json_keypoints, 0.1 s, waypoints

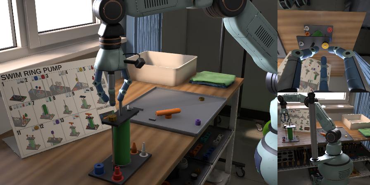R 467 342 247, 0 -3 -100, 62 78 -2, 28, tips 0 -23 147, 18 11 147, -19 11 147. Base. Camera 119 1156 565, 30 -90 -32, -95 -31 0
{"arm": {"points": [467.4, 345.4, 367.3, 452.0, 323.2, 248.0, 481.9, 360.7, 246.8], "thumb": [0.0, -23.0, 146.8], "index": [18.3, 11.1, 146.7], "middle": [-18.7, 10.6, 146.9]}, "base": [0.0, 0.0, 0.000]}

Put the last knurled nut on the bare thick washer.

{"arm": {"points": [461.6, 330.9, 379.2, 444.1, 305.8, 260.0, 478.1, 348.6, 258.5], "thumb": [0.0, -25.9, 146.7], "index": [21.7, 13.1, 146.8], "middle": [-22.3, 12.4, 147.0]}, "base": [0.1, -0.2, 0.000]}
